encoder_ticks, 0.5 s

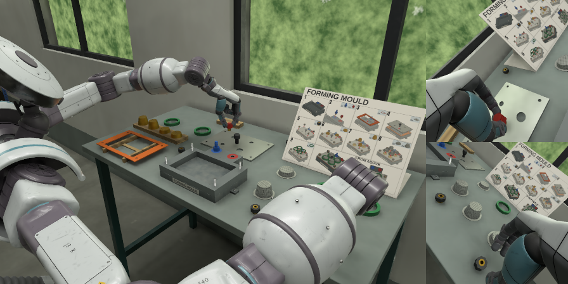R joints 95 91 -51 91 110 -67 -33, 652 -648 937, 0 0 -100, 86 51 0, 41, tips 21 27 153, 33 89 154, 9 89 154. L joints 130 28 -80 91 67 -75 47, 863 -28 987, 0 -1 -100, -95 31 -1, 5, tips 24 -41 153, 25 -77 155, 9 -56 79. Torso joints 276. Base. Camera 37 -964 1511, 56 70 -44, 78 -63 -3
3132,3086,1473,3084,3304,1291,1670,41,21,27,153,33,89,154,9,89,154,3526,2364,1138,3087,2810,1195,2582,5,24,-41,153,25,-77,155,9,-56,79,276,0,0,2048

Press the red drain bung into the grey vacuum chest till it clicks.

3131,3085,1472,3084,3303,1293,1671,42,21,27,153,34,89,154,9,89,154,3521,2280,1126,3158,2770,1144,2714,0,29,-76,138,30,-41,139,9,-56,79,278,0,0,2048
